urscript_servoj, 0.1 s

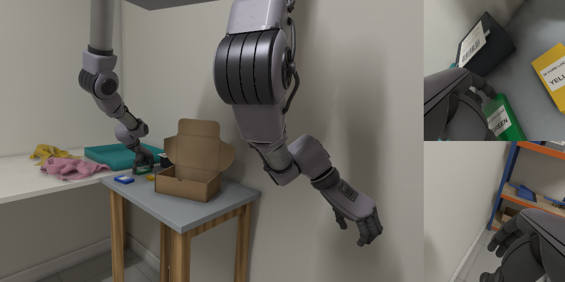R joints -31 3 87 -48 -58 140, 206 -406 87, 34 -9 -94, -23 -97 1, 31, tips 15 24 124, 23 70 125, 5 70 125, -13 70 121, -33 71 109. L joints 2 20 53 36 -20 -37, 406 475 17, 3 20 -98, -99 15 0, 50, tips 14 -1 125, 24 -89 126, 5 -44 68, -11 -40 60, -27 -38 54. Torso joints 791. Base. Camera -456 -372 391, 86 48 -19, 49 -87 4
servoj([-0.5494, 0.0548, 1.5133, -0.8312, -1.0075, 2.4380]) # right
rq_move(171) # right
set_thumb([0.015, 0.024, 0.124]) # right
set_index([0.023, 0.070, 0.125]) # right
set_middle([0.005, 0.070, 0.125]) # right
set_ring([-0.013, 0.070, 0.121]) # right
set_little([-0.033, 0.071, 0.109]) # right
servoj([0.0388, 0.3420, 0.9304, 0.6368, -0.3476, -0.6477]) # left
rq_move(123) # left
set_thumb([0.014, -0.001, 0.125]) # left
set_index([0.024, -0.089, 0.126]) # left
set_middle([0.005, -0.044, 0.068]) # left
set_ring([-0.011, -0.040, 0.060]) # left
set_little([-0.027, -0.038, 0.054]) # left
set_torso([0.791])
set_base([0.000, 0.000, 0.0000])

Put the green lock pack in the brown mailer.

set_little([-0.033, 0.070, 0.109]) # right
servoj([-0.0269, 0.3532, 1.0630, 0.5589, -0.4018, -0.5505]) # left
rq_move(163) # left
set_thumb([0.016, -0.014, 0.126]) # left
set_index([0.023, -0.077, 0.126]) # left
set_middle([0.005, -0.044, 0.066]) # left
set_ring([-0.011, -0.041, 0.058]) # left
set_little([-0.027, -0.039, 0.053]) # left
